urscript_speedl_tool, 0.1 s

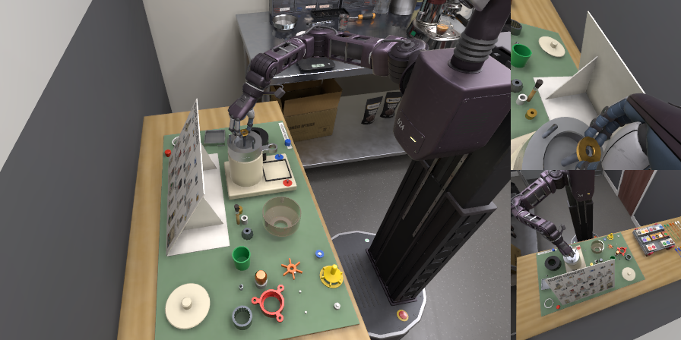R -50 623 754, 0 100 0, -77 1 -64, 24, tips 12 20 104, 20 56 105, 5 56 105, -8 35 50, -18 34 45. Base. Camera 1665, -2 73 69, 100 2 0

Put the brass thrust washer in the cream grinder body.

speedl(in_tool([-0.002, 0.004, 0.027, 0.00, 0.00, 0.00]), a=5)
rq_move(227)
set_thumb([0.000, 0.000, 0.000])
set_index([0.000, 0.000, 0.000])
set_middle([0.000, 0.000, 0.000])
set_ring([0.000, 0.000, 0.000])
set_little([0.000, 0.000, 0.000])
set_base([0.000, 0.000, 0.00])
